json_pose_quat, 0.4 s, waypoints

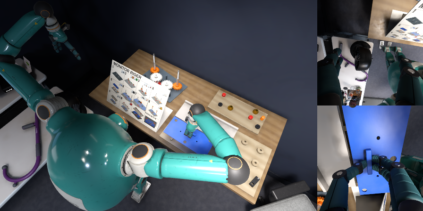R 350 -334 929, 0 1 -100, -99 11 0, 6, tips 0 -14 144, 12 9 146, -12 9 146. L 332 410 1216, -1 -1 -100, 0 -100 1, 126, tips 0 75 145, 12 -74 147, -12 -74 147. Base. Camera -91 -404 1876, 46 28 -84, 48 -87 -3
{"right": {"position": [0.350, -0.334, 0.929], "rotation": [0.004, -0.667, 0.745, 0.004], "gripper": 0.006, "thumb": [0.000, -0.014, 0.144], "index": [0.012, 0.009, 0.146], "middle": [-0.012, 0.009, 0.146]}, "left": {"position": [0.332, 0.410, 1.216], "rotation": [0.003, 1.000, 0.000, -0.004], "gripper": 0.126, "thumb": [0.000, 0.075, 0.145], "index": [0.012, -0.074, 0.147], "middle": [-0.012, -0.074, 0.147]}, "base": [0.000, 0.000, 0.000]}

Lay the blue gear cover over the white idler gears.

{"right": {"position": [0.350, -0.334, 0.930], "gripper": 0.000, "thumb": [0.000, 0.013, 0.129], "index": [0.012, -0.013, 0.134], "middle": [-0.012, -0.014, 0.134]}, "base": [0.024, -0.008, 0.000]}
